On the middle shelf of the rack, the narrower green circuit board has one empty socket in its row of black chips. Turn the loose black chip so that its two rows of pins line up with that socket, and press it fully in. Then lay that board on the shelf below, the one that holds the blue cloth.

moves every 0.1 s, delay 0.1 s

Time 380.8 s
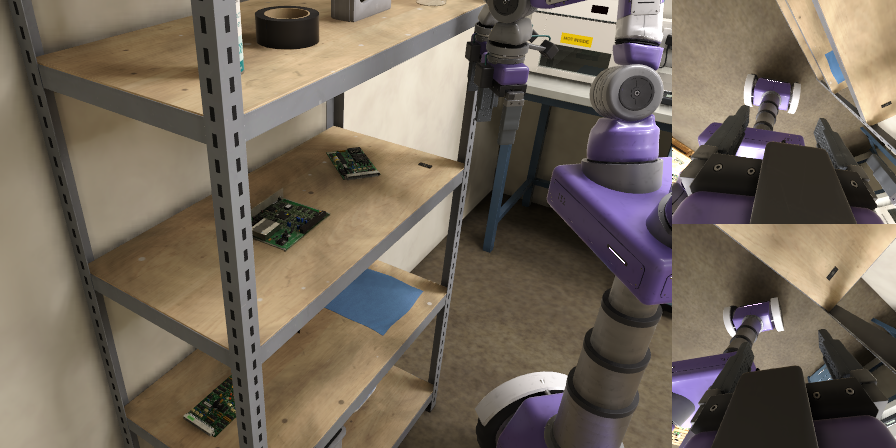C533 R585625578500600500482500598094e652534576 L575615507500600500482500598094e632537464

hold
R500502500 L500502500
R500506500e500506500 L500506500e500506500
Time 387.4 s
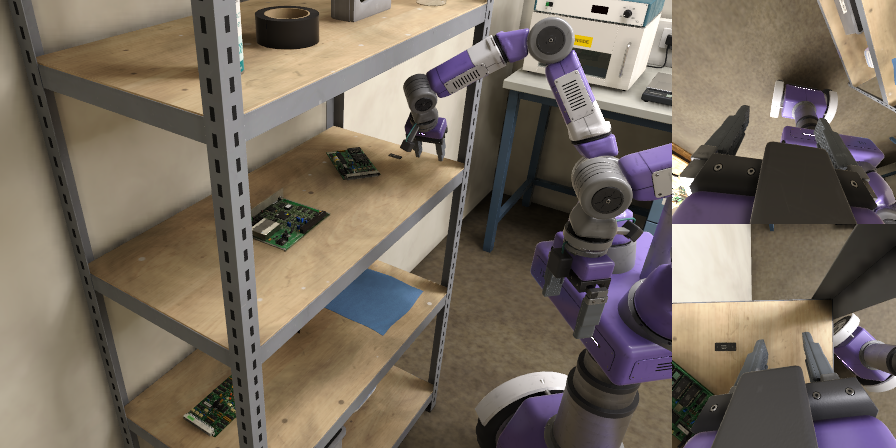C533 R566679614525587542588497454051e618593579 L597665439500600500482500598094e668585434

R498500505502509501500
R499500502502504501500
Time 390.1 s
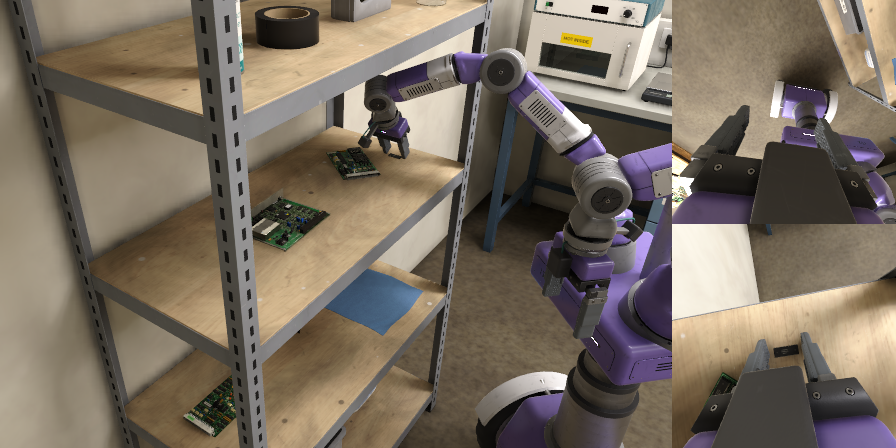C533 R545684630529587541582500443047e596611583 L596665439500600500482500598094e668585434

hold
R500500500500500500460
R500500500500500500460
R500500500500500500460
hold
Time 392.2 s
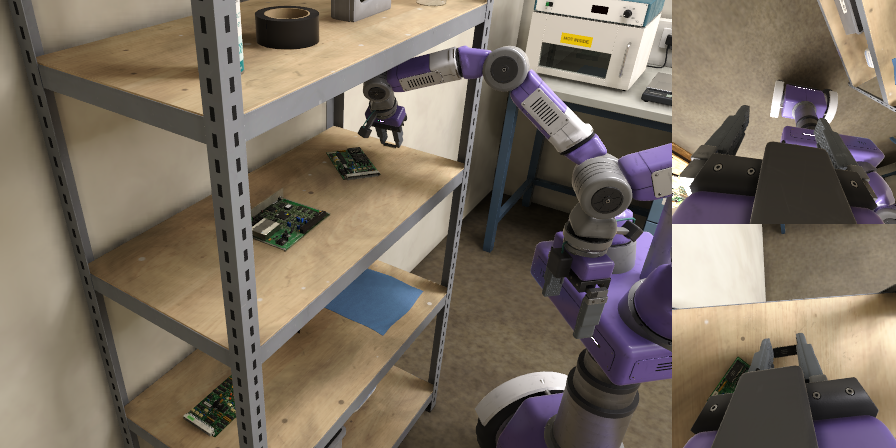C533 R541676630523587545589500455035e597609582 L596665439500600500482500598094e668585434

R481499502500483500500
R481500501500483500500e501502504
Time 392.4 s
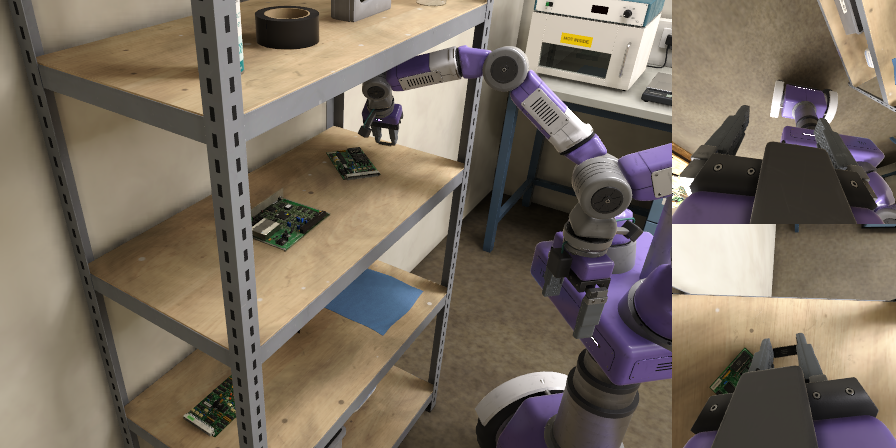C533 R537676631517587547594500466035e597609581 L596665439500600500482500598094e668585434

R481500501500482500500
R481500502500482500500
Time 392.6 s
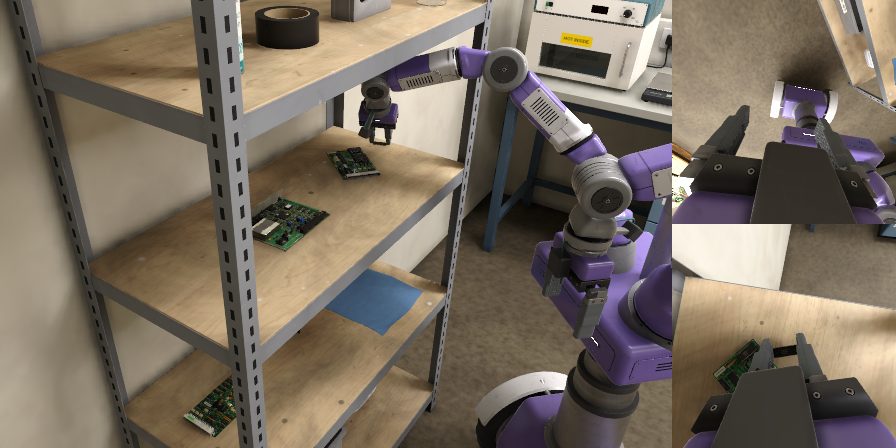C533 R533676631511587549598499478035e597610582 L596665439500600500482500598094e668585434

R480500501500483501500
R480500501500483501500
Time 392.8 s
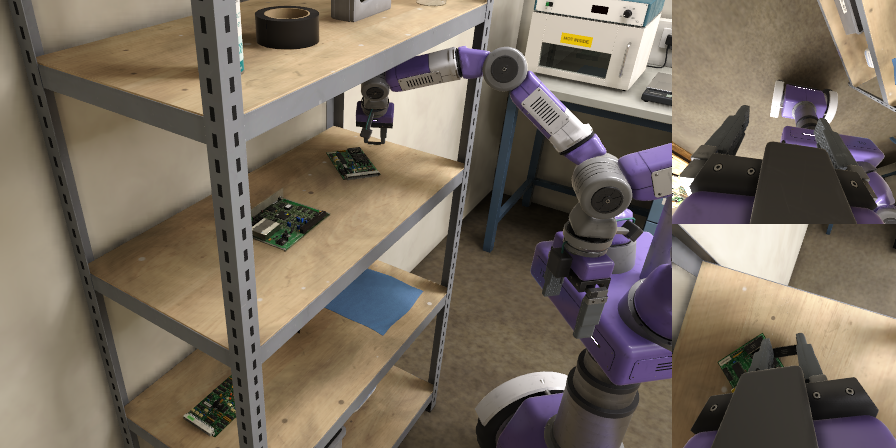C533 R529675631505587550600500492035e597610583 L596665439500600500482500598094e668585434

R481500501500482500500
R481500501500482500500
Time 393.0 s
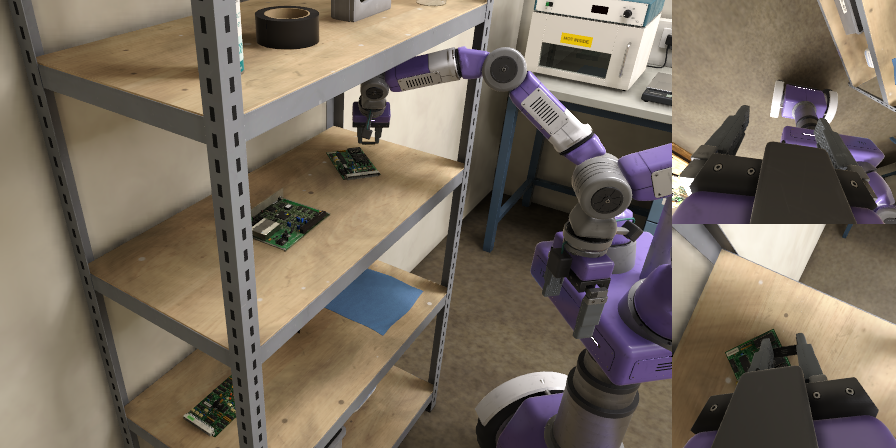C533 R525676631498587550600500505035e597610583 L596665439500600500482500598094e668585434

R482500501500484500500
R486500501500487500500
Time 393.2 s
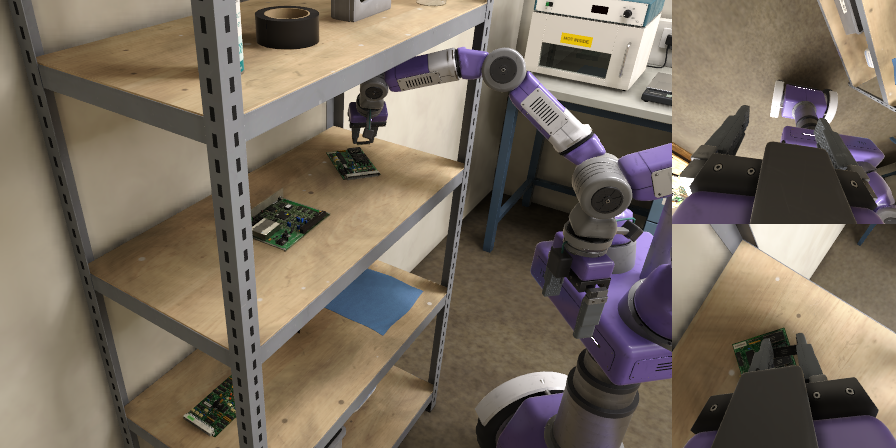C533 R520676631491587549598500518035e597611584 L596665439500600500482500598094e668585434

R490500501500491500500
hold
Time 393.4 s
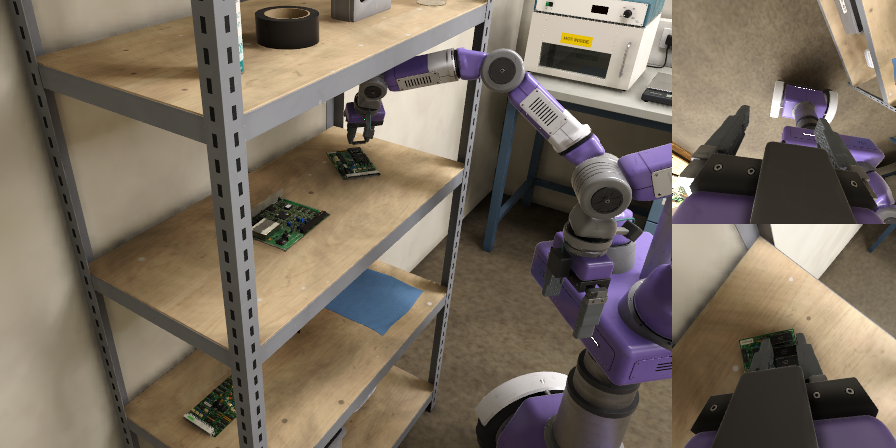C533 R518676632487587548596499526035e597612584 L596665439500600500482500598094e668585434

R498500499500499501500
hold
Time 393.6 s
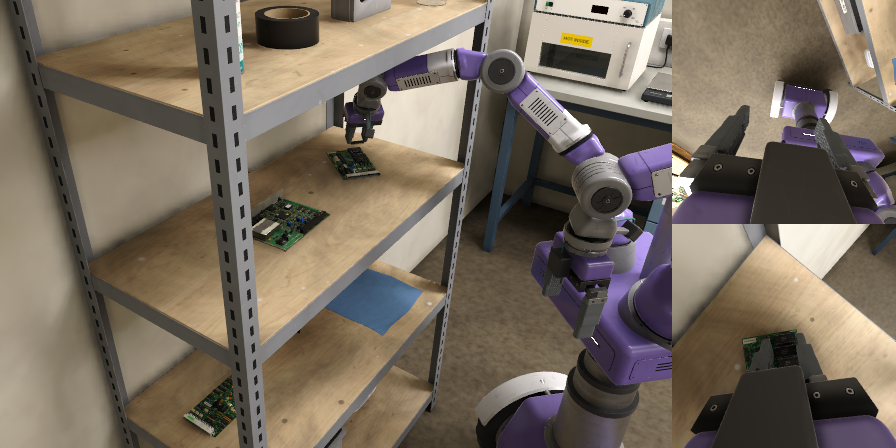C533 R517676632486587548596500528035e596612584 L596665439500600500482500598094e668585434

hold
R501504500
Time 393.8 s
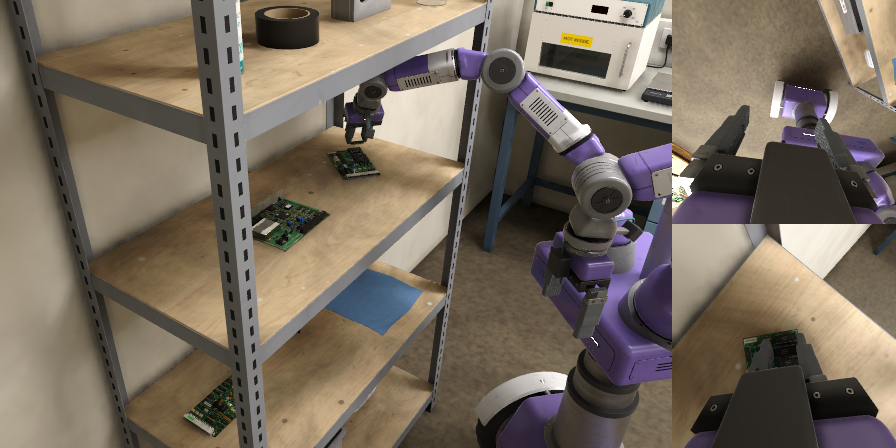C533 R517676632485587548596500528035e597612584 L596665439500600500482500598094e668585434

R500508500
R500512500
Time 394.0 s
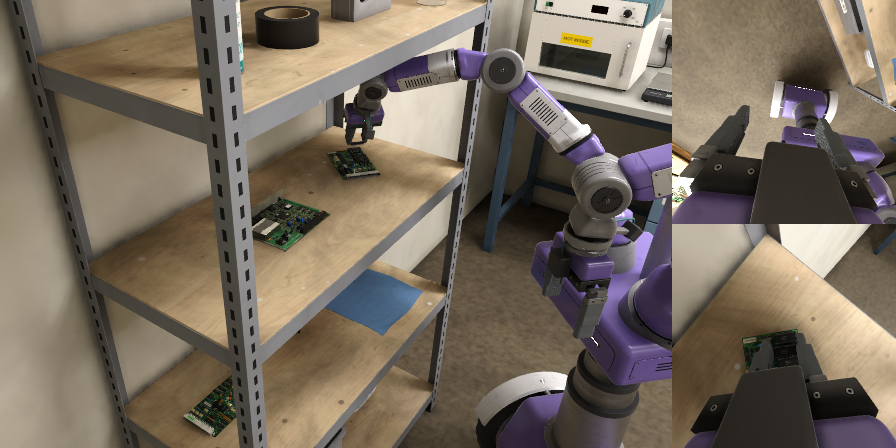C533 R517677632486587548596500528035e597612584 L596665439500600500482500598094e668585434

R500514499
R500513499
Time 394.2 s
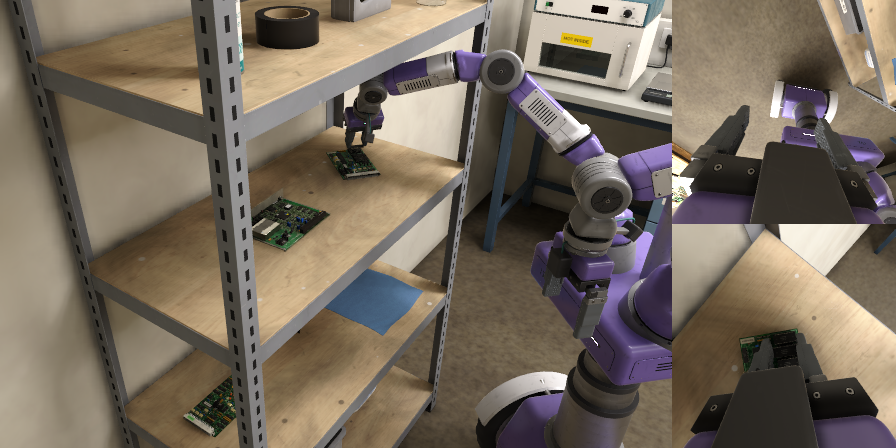C533 R517679632486587548596500528035e596612585 L596665439500600500482500598094e668585434

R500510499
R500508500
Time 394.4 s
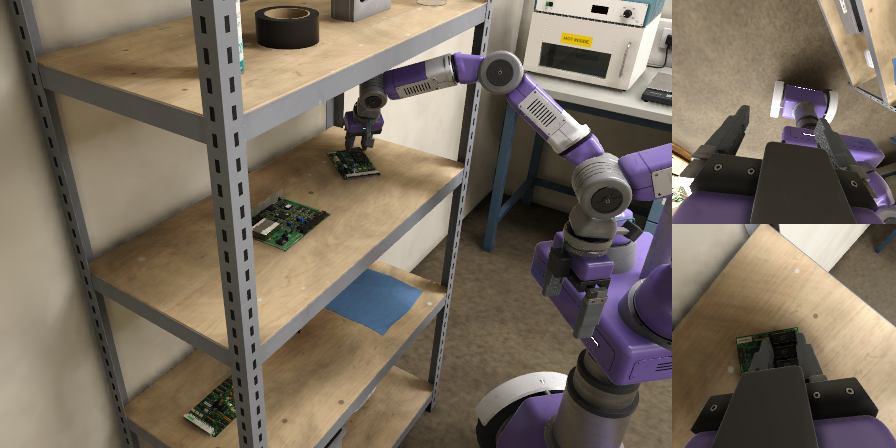C533 R517682631486587548596500528035e596613585 L596665439500600500482500598094e668585434

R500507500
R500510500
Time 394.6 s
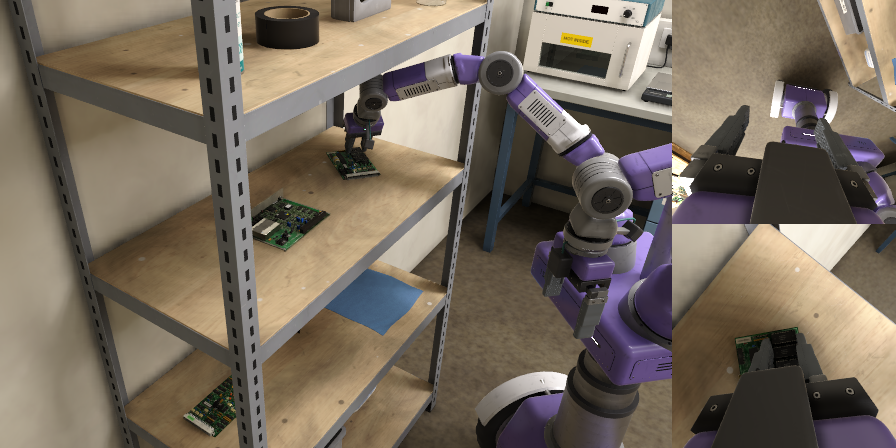C533 R517682631485586548596501528035e596613585 L597665439500600500482500598094e668585434

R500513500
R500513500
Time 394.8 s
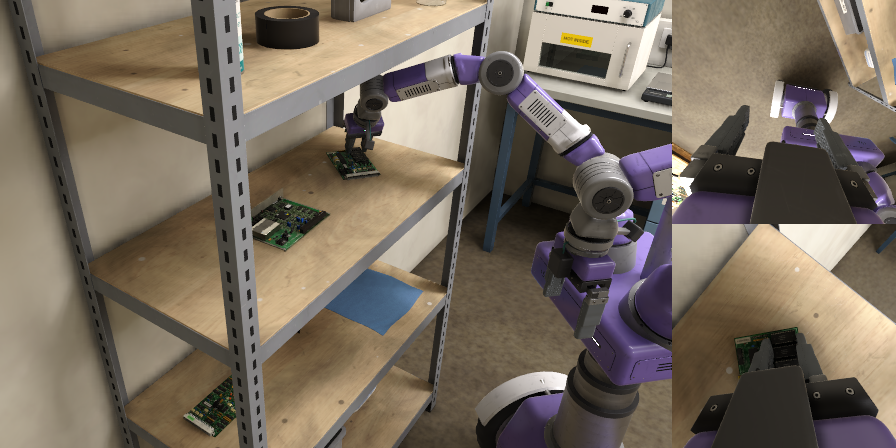C533 R517683631485586549596501528035e596613585 L597665439500600500482500598094e668585434

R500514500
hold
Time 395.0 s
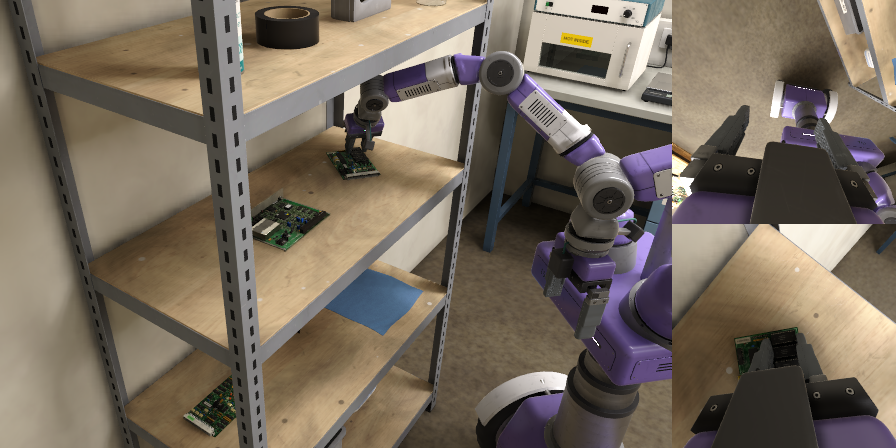C533 R517683631485586549596501528035e595613585 L597665438500600500482500598094e668585434

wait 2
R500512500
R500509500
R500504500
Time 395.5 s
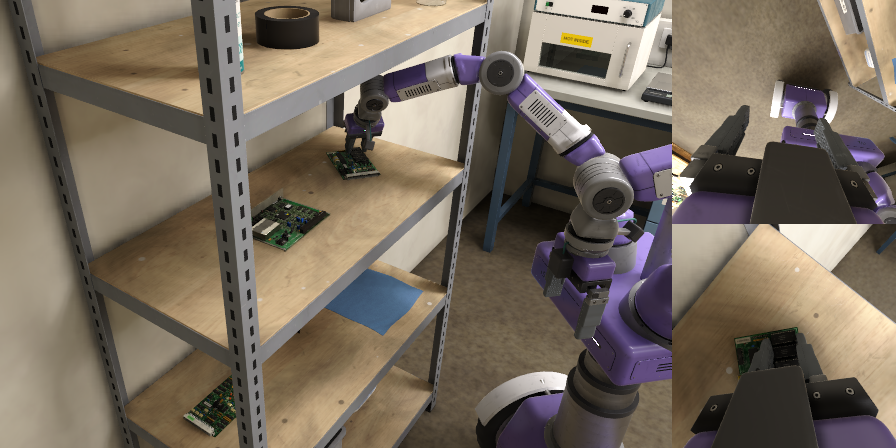C533 R517683631485586549596501528035e596613585 L597665438500600500482500598094e668585434

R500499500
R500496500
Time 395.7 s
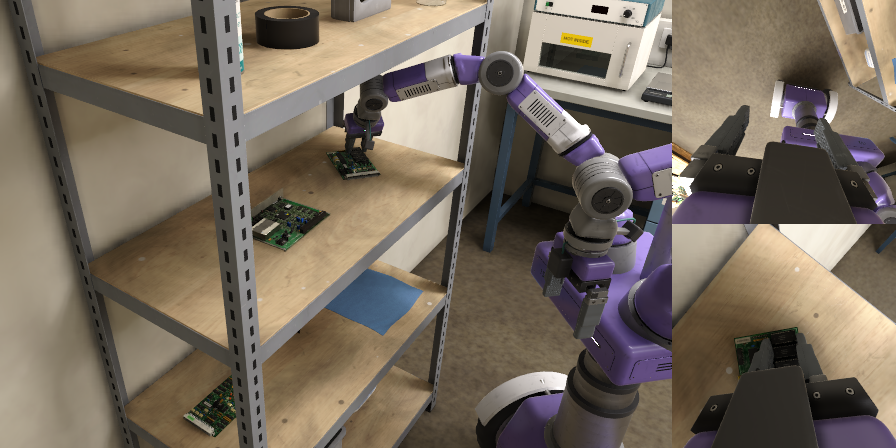C533 R517683631485586548596501528035e596613585 L596665439500600500482500598094e668585434

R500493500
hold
